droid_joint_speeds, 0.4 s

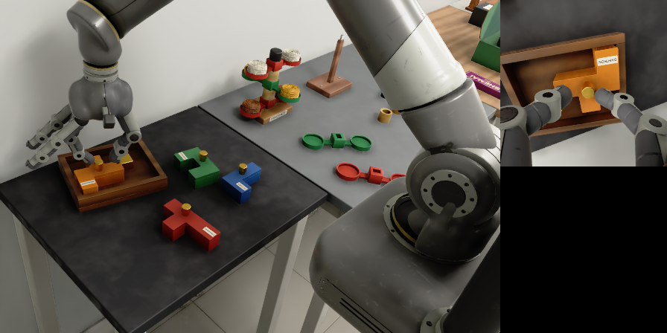R joints -12 42 10 91 -21 55 -55, 636 209 85, 2 4 -100, 44 90 4, 27, tips 0 -26 175, 30 124 157, 0 24 178, -30 124 157. Torso joints 742. Camera -71 608 706, 50 -61 -61, -70 -70 13

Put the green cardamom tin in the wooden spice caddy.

[0.21, -0.30, -0.07, 0.42, 0.09, -0.12, 0.07, 0.82, 0.000, 0.000, 0.000, 0.000, 0.000, 0.000, 0.000, 0.000, 0.000, 0.000, 0.000, 0.000, 0.000]
